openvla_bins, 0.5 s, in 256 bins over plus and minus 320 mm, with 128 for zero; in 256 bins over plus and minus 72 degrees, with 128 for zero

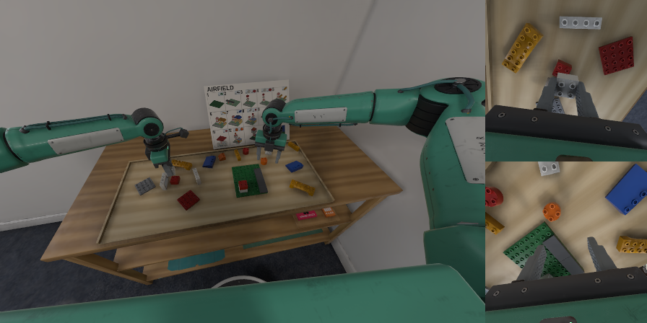R 106 -14 679, 0 70 72, 97 19 -18, 66. L -282 31 626, -1 69 72, 29 69 -66, 30. Base. Camera 571, 0 -69 -73

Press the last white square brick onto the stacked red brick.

168 99 156 129 157 159 179 186 133 123 128 132 133 45 128 128 128
